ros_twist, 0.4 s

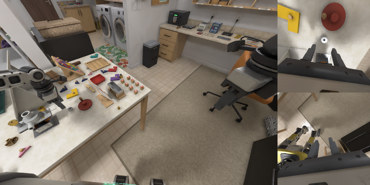R 302 -239 309, 0 0 -100, 42 -91 0, 33. L 410 478 87, 0 0 -100, -74 -68 0, 53. Base. Head 4 48. Camera 119 6 542, 67 5 -74, 7 -100 0

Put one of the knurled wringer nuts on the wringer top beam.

right_twist: {linear: {x: 0.000, y: 0.000, z: 0.000}, angular: {x: 0.00, y: 0.00, z: 0.00}}
right_gripper: {position: 0.033}
left_twist: {linear: {x: 0.004, y: -0.003, z: -0.011}, angular: {x: -0.01, y: 0.00, z: 0.01}}
left_gripper: {position: 0.053}
cmd_vel: {linear: {x: 0.000, y: 0.000}, angular: {z: 0.000}}
head: {pan: 0.00, tilt: 0.00}
